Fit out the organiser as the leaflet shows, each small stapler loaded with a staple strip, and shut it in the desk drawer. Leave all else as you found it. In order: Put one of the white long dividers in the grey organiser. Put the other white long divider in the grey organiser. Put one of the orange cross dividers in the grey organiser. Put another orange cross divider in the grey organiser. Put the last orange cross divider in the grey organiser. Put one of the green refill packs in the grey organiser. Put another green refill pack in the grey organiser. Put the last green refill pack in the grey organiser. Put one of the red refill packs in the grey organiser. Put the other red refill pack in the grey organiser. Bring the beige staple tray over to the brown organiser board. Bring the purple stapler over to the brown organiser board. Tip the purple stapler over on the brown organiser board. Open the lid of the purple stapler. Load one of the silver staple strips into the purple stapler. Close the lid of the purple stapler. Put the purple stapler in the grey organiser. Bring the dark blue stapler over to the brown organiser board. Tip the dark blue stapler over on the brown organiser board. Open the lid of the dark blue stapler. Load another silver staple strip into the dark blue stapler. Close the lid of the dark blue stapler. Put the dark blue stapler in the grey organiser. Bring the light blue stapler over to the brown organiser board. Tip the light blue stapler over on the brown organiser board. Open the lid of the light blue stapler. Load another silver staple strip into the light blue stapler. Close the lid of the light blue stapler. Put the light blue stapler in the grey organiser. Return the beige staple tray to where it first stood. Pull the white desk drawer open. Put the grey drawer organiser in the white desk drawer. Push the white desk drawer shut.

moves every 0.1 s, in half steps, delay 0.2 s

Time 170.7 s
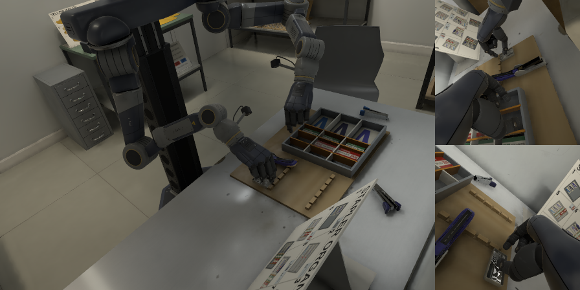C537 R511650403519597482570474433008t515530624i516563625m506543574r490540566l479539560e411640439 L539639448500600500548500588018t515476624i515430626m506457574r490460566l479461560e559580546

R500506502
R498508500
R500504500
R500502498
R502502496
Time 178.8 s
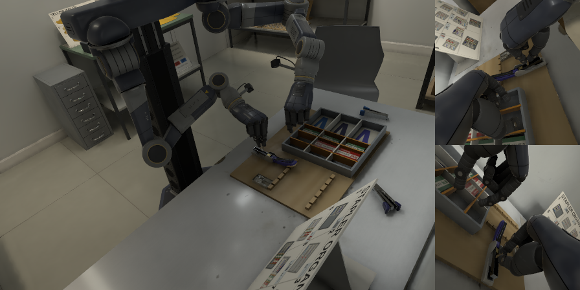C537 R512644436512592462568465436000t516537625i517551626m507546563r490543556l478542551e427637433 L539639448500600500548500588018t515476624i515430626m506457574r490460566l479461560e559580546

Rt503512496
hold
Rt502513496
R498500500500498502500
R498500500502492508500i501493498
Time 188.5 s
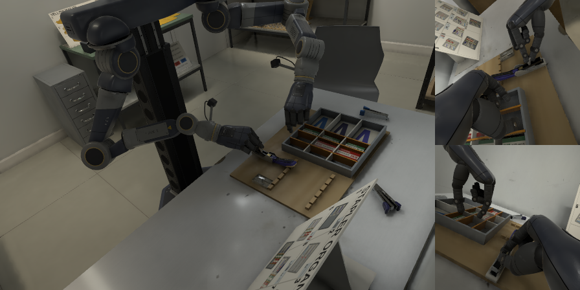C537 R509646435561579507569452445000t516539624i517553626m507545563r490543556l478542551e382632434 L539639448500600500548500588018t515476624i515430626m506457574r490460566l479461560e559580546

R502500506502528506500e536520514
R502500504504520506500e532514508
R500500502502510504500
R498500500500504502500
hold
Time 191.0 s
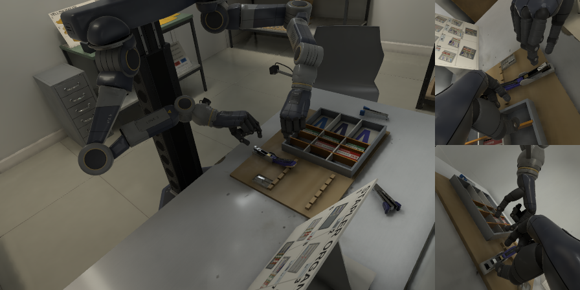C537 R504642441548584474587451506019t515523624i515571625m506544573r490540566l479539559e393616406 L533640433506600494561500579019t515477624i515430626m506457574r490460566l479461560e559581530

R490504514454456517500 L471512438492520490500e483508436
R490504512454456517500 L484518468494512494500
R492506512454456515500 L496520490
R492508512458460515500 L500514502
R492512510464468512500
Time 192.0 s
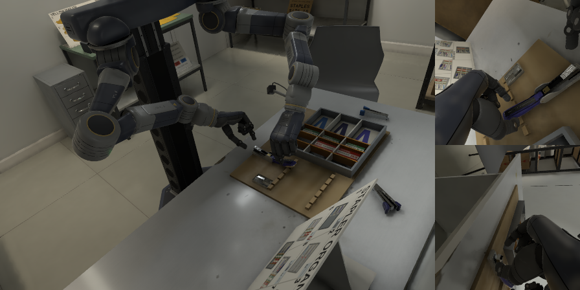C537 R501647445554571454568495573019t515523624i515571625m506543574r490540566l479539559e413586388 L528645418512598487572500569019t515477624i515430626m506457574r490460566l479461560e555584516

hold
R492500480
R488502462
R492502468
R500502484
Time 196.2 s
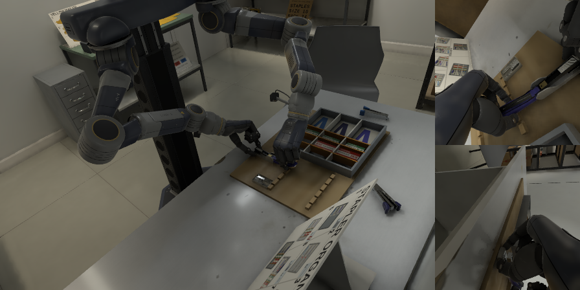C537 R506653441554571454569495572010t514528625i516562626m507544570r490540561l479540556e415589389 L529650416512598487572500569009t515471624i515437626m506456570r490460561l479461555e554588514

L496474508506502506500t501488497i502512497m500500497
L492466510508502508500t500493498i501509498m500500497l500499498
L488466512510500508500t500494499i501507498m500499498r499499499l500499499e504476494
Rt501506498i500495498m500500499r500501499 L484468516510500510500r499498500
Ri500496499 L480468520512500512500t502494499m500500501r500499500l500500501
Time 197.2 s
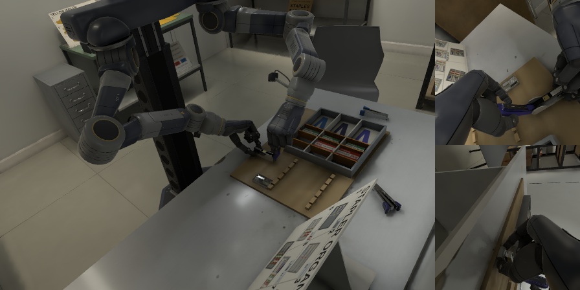C537 R506654441554571454569495572010t514528624i515562625m507544568r490542560l478541554e415589389 L522638425497600504572500569010t516471624i515437626m506456565r490458558l478459553e555582515

L472510530512500512500
L476516526510500510500
L480518522506500506500
L484520518504500504500
L486520516
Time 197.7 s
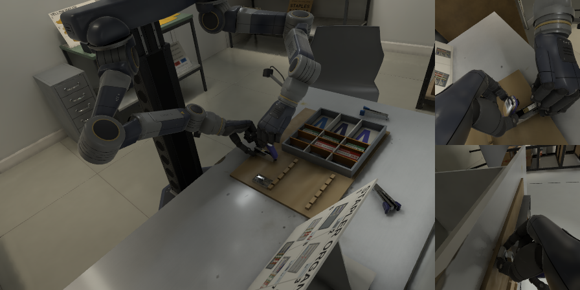C537 R506653441554571454569495572010t514528625i515563626m507544567r490542560l478541554e415589389 L515640432486598514572500569009t515471624i515437626m506456565r490458559l478459553e556585517

L490516512
L492514508
L492512508
L496510506
L498510506e500498500
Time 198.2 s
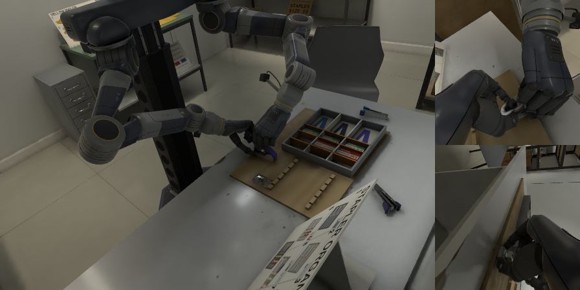C537 R506653441554571454569495572010t514528625i515563626m507544567r490542560l478541554e415589389 L511645436485598516572500569009t515470624i515437626m506456566r490458559l478459553e555588518

L498510504
L498504502t500493499i501509498
Lt500494499i501508498
Lt500493499
Lt501492498i502510498r500500499
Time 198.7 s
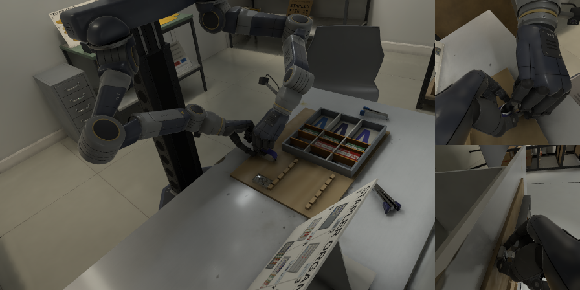C537 R506654441554571454569495572010t514529625i515563626m507544567r490542560l478541554e415589389 L511648436485598516572500569009t515470624i515437626m506456566r490458559l478459553e555588519

Lt501490497i502512497m500500499r500499498l500500499
Rt500501500i500498500 Lt501488497i502513496m500499498
Rt500499500i500501500 Lt501488497i502514496r499499498l500499499
Rt500497500i500502500 Lt501487496i502515495l500499499
Rt500496500i500503500 Lt501491498i501510497m500500499
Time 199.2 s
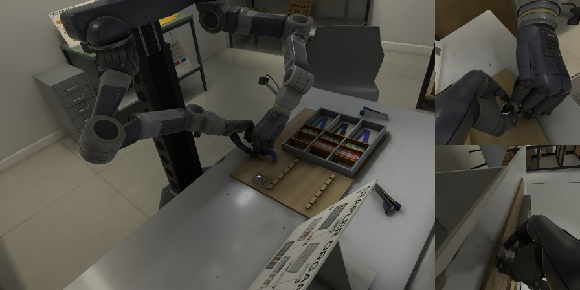C537 R506654441554571454569495572010t514529625i515564626m507544567r490542560l478541554e415589389 L511648436485598516572500569009t515470624i515437626m506455564r490457557l478459552e555588519

Rt500495500i500504500 Lt501494498i501507498
Rt501496500i500505499m500500502r500500502l500500502 Lm500501501r500501501l501501501
Ri500503499m500501503r500498503 Lm500501502r500501502
Rm500501504r500499504
Rm500500502r500499503l500500502
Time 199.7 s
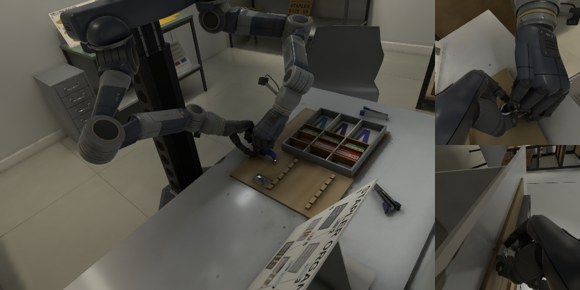C537 R506654441554571454569495572018t514524624i515569625m507544569r490542561l478540555e415589389 L511648436485598516572500569010t515471624i515437626m506455564r490458557l478459552e555588519

Rt502499500m500500502 L498498502
Rm500500502r500500502
R494496504l500500501
R474478522m499500502
R455460541l501499502 Lt501495499i501505499m500500501l500500501
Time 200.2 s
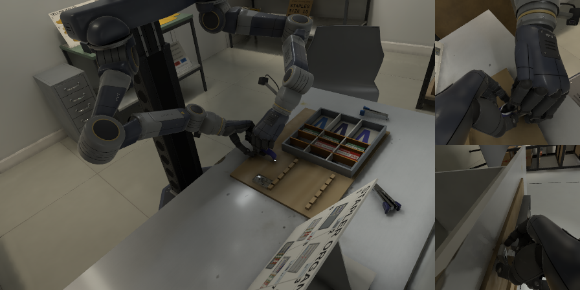C537 R506653441554571454569495572020t515523624i515570625m507544573r490540566l478540558e414589389 L511648436485598516572500569009t515471624i515437626m506456565r490458558l478459552e555588519

R454454539t500501500e500484496 L498496500t500498500i500502500l500500501
R466456528i500499500 L494494498t500501500i500499500m500500499l500500499
R478458522 L492492494t500502500i500498500m500500499l500500499
R482460516t499501500 L490492490t500503500i500497500
R488476510 L486492488t500504500i500496500
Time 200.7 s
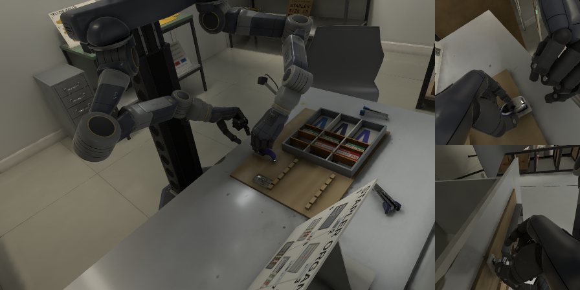C537 R496642449554571454569495572019t516523624i515570625m506544574r490540566l479539560e414585388 L510647436485598516572500569012t515472624i515435626m506456564r490458558l478459552e555588518

L484492488t500511500i500488499m500501503r500500502l500500502
R498498502 L482492486t500513500i500487499m500503504l501500503
L480492484i500491499m500500506r501503504l501501503
L480494484i500497500m500499506r501502504l500500502
L480496484m500498505r500501505l501502503e494490478
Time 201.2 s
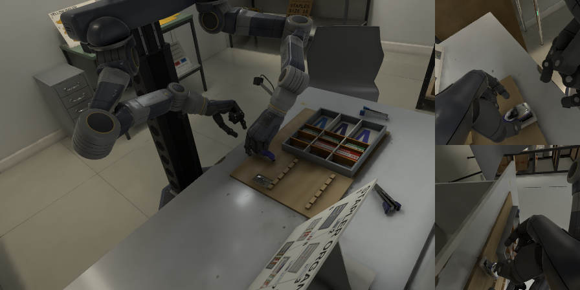C537 R495638450554571454569495572018t515524624i515570625m506544574r490540566l479539560e414584388 L506645431485598516572500569032t515486624i515421625m506458569r490459561l478460555e554587513

L484494488e496490484
L494494494498498498500t500499500l501501503
R500500502 L506496500492494490500t500498500m500500501
L516502504484490482500
L518504504480488480500
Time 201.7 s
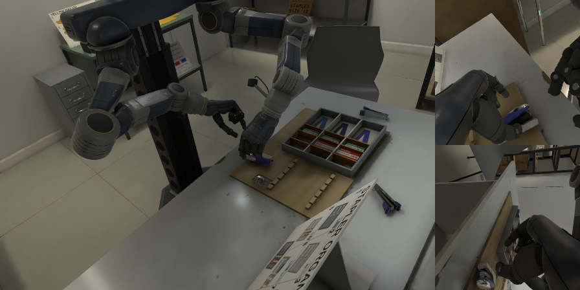C537 R495639450554571454569495572018t515524624i515570625m506544574r490540566l479539560e414584388 L503644428488598513571499571033t515487624i515421625m506456574r490460566l479461559e554585511

L516504504482488482500
L508502502488494488500
L502500502496498496500
hold
hold
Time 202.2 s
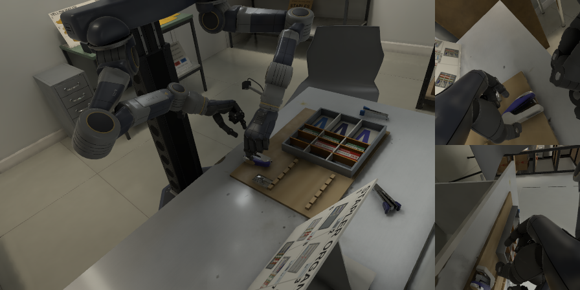C537 R495639450554571454569495572018t515524624i515570625m506544574r490540566l479539560e414584388 L507645428501600500565500576033t515486624i515421625m506456574r490460566l479461559e556582516

L494504504500494500500
L490508506500488500500e502492502
L494514506e500498500
L498520502498498500500e498510500
L498524502e498516502
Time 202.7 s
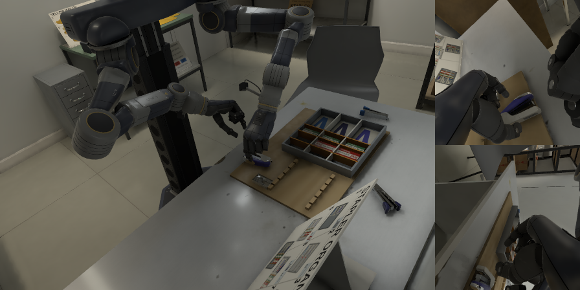C537 R495638450554571454569495572018t515524624i515570625m506544574r490540566l479539560e414584388 L506647429500600500561500579033t515486624i515421625m506456574r490460566l479461559e556581517

L498522502e496514496
L500512502
L500504502500500500500
hold
Lt500496500i500504500
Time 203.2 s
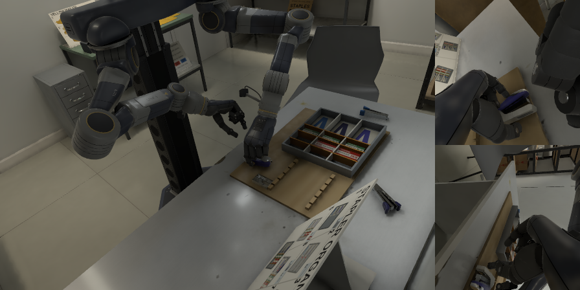C537 R495639450554571454569495572018t515524624i515570625m506544574r490540566l479539560e414584388 L506652429500600500561500579033t515486624i515421625m506456574r490460566l479461559e556583517

Lt500495500i500505500
L498498500i500505500
Lt500496500i500505500
Lt500496500i500505500
Li500505500
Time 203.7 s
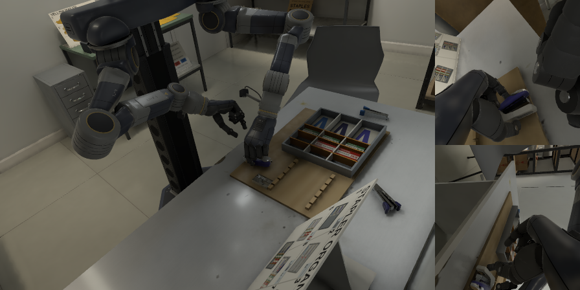C537 R495639450554571454569495572018t515524624i515570625m506544574r490540566l479539560e414584388 L506652429500600500561500579025t515481624i515426626m506456574r490460566l479461559e556583517

Lt500499500i500503500
Lt500498499i500504499m500500498r500500498l500499499
Lt500495499i500505499m500500497r500500497l500499498
Lm500500497
Lm500500497r500499498l500500498
Lt500496500r500499498
hold
L498496502
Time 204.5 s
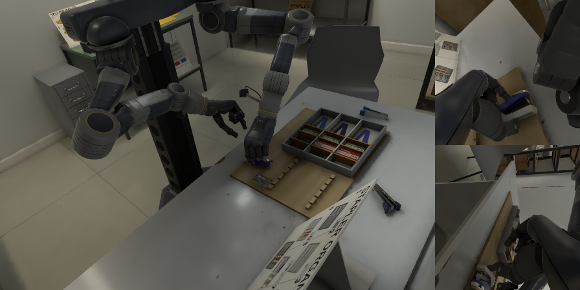C537 R495639450554571454569495572018t515524624i515570625m506544574r490540566l479539560e414584388 L506652429500600500561500579023t515480624i515429625m507456570r490459562l479460556e556583517

L500480502
L504460502
L516444504500494502500
L534440508500486502500e512464526
L560460511500470504500
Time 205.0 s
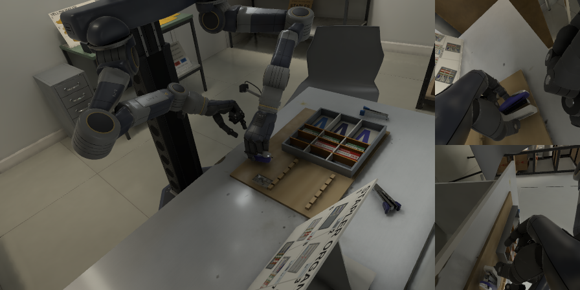C537 R495639450554571454569495572018t515524624i515570625m506544574r490540566l479539560e414584388 L508644429499600500559501581023t515480624i515429625m507456570r490459562l479460556e557580518

L578484513500456506500
L590498515500452508500
L596500517500452508500e507490552
L598498517500452506500e505486546
L598498515500452506500e502488540
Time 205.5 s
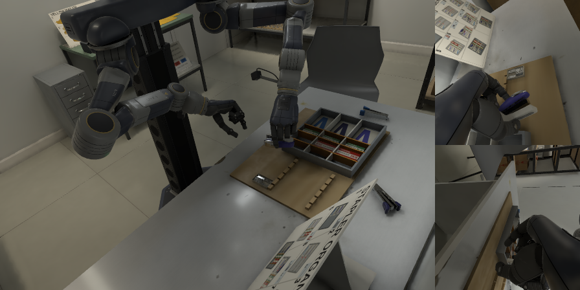C537 R495639450554571454569495572018t515524624i515570625m506544574r490540566l479539560e414584388 L530639432494600499524503597023t515480624i515429625m507456570r490459562l479460556e560575532

L596500517500450506500e500492532
L596498517500450506500e500490528
L596498517500452506500e500488520
L596498515500452506500e500490512
L596498515500450506500e500492506
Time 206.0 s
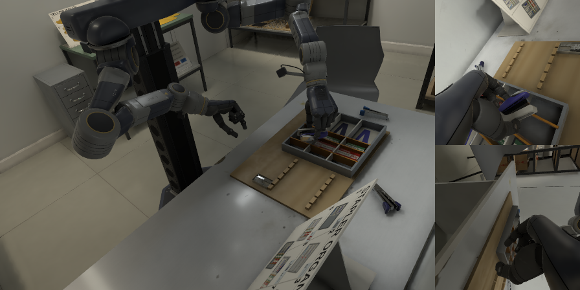C537 R495639450554571454569495572018t515524624i515570625m506544574r490540566l479539560e414584388 L557639437489599495477503597023t515480624i515429625m507456570r490459562l479460556e560572542

L596498517500450506500e500494502
Re500498502 L596498517500452506500e500496498
L594500517500452506500e500494492
L586502515500454506500e500498488
L574506513500460504500e502502480
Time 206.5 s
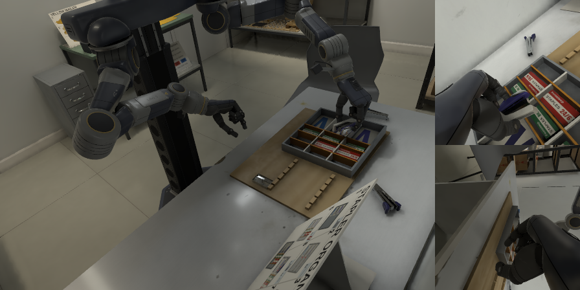C537 R495638451554571454569495572018t515524624i515570625m506544574r490540566l479539560e414584388 L584639441485598488435499576023t515480625i515429625m507456570r490459562l479460556e560570542

L544512505500476502500
L514516502
L500512502
hold
hold
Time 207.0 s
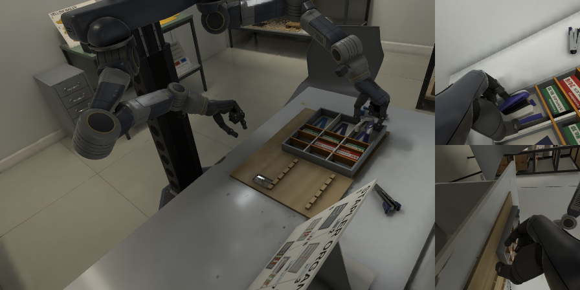C537 R495638450554571454569495572018t515524624i515570625m506544574r490540566l479539560e414584388 L595643442485598485421497562023t515480624i515429625m507456570r490459562l479460556e560572540

hold
L498502500492504504500
L500506502484508510500
L502508506484508514500
L502508504484508512500
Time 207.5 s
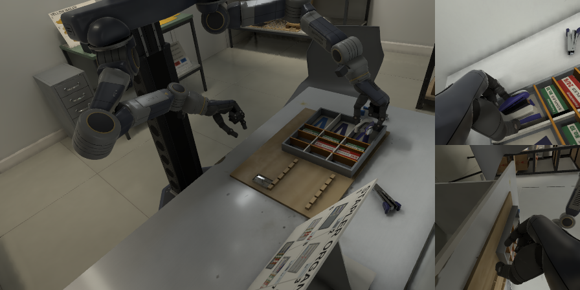C537 R495639450554571454569495572018t515524624i515570625m506544574r490540566l479539560e414584388 L595643442481596480423498564023t515480624i515429625m507456570r490459562l479460556e560576542

L500510502490506506500
L498510500496502502500
L496510500
L496510500i501503500
L498506500t500499500i500501500
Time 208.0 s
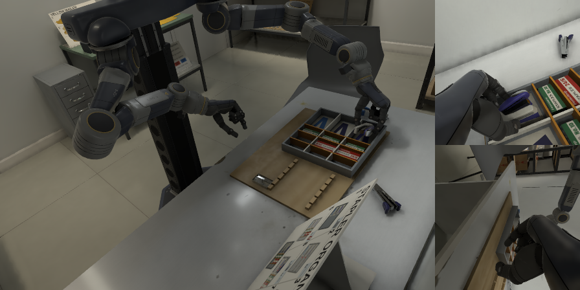C537 R495639450554571454569495572018t515524624i515570625m506544574r490540566l479539560e414584388 L595647442475593474426499567023t515480624i515429625m507456570r490459562l479460556e558583545

Lt500501500i500499500
Lt500503500i500498500
hold
hold
L498496502
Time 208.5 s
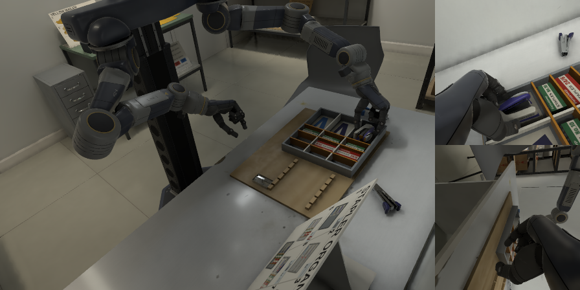C537 R495639450554571454569495572018t515524624i515570625m506544574r490540566l479539560e414584388 L595648442475593474426499567025t515481624i515426626m507456570r490459562l479460556e558584544

L498488502e502490496
L498472502t500503500e504478498
L498446500t500501500i500499500m500500501r500500501l500500501
L496432500t500499500m500500503r500500502l500500502
L498450502t500498500m500500503
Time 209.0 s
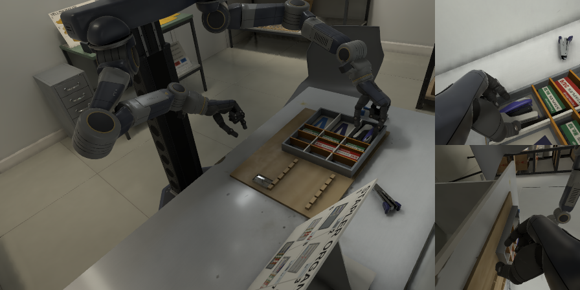C537 R495639450554571454569495572018t515524624i515570625m506544574r490540566l479539560e414584388 L595641442475593474426499567027t515483624i515426626m507456570r490459562l478460556e559579545

L498482502m500500503r500500502l500500502
Lr500500502
Li500501500
B501500499
Lr500501501 B504501491
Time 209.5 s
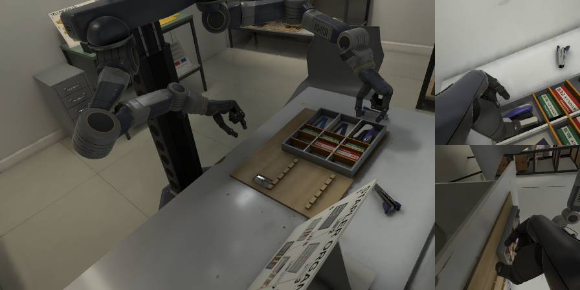C537 R495639450554571454569495572018t515524624i515570625m506544574r490540566l479539560e414584388 L595635442475593474426499567026t515481624i515425626m507456574r490459565l478461559e559577546

B511502476
B520502459
B526503447
B530503439
B531503436
